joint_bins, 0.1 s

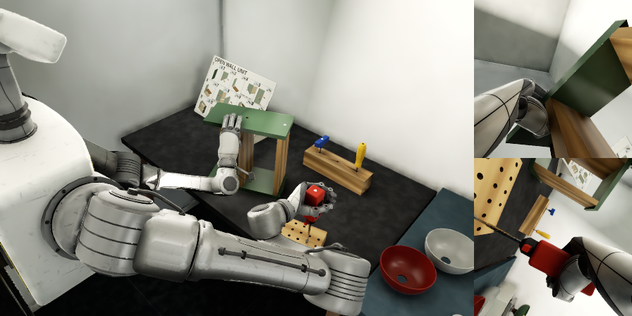R joints 51 48 -95 97 -34 -79 42, 696 -264 973, 68 -72 -13, 73 68 5, 0, tips 18 42 128, 24 55 131, 6 49 130, -11 56 129. L joints 36 8 -38 43 -105 -89 122, 746 178 1026, 78 62 6, 6 2 -100, 10, tips 18 -45 132, 28 -70 137, 7 -71 138, -11 -72 132. Torso joints 821. Base. Camera -47 -615 1736, 56 56 -61, 71 -71 0

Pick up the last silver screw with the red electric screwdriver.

128 128 128 128 128 128 128 0 129 128 128 128 128 128 128 128 128 128 128 128 128 128 128 128 128 128 128 0 128 128 128 128 128 128 128 128 128 128 128 128 128 128 128 128
